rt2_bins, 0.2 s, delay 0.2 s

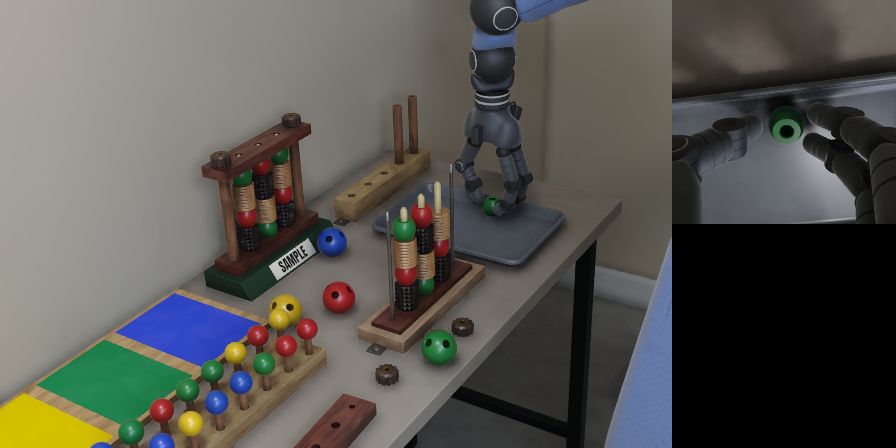R 698 -391 35, 0 0 -100, -100 4 0, 37, tips 0 -31 177, 15 30 178, -15 29 179. Base. Camera -247 945 840, 63 -62 -46, -73 -68 -7

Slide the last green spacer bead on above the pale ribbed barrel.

0 128 128 128 128 128 128 197 128 130 128 128 126 128 128 126 128 128 128 128
